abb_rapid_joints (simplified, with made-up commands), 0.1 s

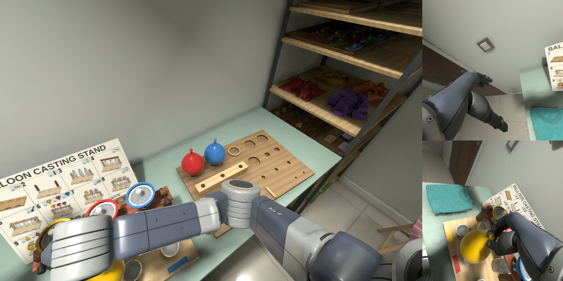R joints -29 59 -63 95 33 -88 39, 245 252 1072, 0 -1 -100, 43 90 0, 1, tips 15 38 124, 24 57 126, 6 53 125, -10 43 56, -22 42 51. L joints 50 95 64 84 -54 -107 -68, 162 684 1244, 0 0 -100, -60 -80 0, 96, tips 15 12 123, 21 -106 124, 4 -106 125, -13 -107 122, -28 -104 102. Torso joints 682. Base. Camera 114 -7 1547, 71 -10 -70, -13 -99 0
T_ROB_R: MoveAbsJ [-29.0,58.8,-62.8,95.4,32.7,-88.2,39.0], v10, fine, tool0;
T_ROB_R: g_MoveTo 1.4;
T_ROB_R: Set_thumb [14.7,38.4,123.8];
T_ROB_R: Set_index [23.6,57.0,125.5];
T_ROB_R: Set_middle [5.7,52.6,124.5];
T_ROB_R: Set_ring [-10.1,43.1,55.7];
T_ROB_R: Set_little [-22.1,42.1,50.8];
T_ROB_L: MoveAbsJ [50.0,95.1,63.8,84.3,-54.2,-107.1,-68.1], v10, fine, tool0;
T_ROB_L: g_MoveTo 96.0;
T_ROB_L: Set_thumb [15.1,12.0,123.1];
T_ROB_L: Set_index [21.1,-105.7,124.2];
T_ROB_L: Set_middle [4.0,-106.2,125.3];
T_ROB_L: Set_ring [-12.5,-106.9,121.5];
T_ROB_L: Set_little [-28.1,-104.4,102.2];
Set_torso [682.2];
Set_base [0.0,0.0,0.0];

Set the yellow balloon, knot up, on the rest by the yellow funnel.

T_ROB_R: MoveAbsJ [-36.2,59.0,-63.0,86.1,29.7,-82.6,40.6], v400, fine, tool0;
T_ROB_R: g_MoveTo 0.0;
T_ROB_R: Set_thumb [16.9,48.0,120.7];
T_ROB_R: Set_index [21.7,48.2,122.4];
T_ROB_R: Set_middle [5.5,50.6,123.7];
T_ROB_R: Set_ring [-10.2,43.3,55.6];
T_ROB_R: Set_little [-21.5,41.7,51.2];
T_ROB_L: MoveAbsJ [50.0,95.1,63.8,84.3,-54.3,-107.1,-68.1], v10, fine, tool0;
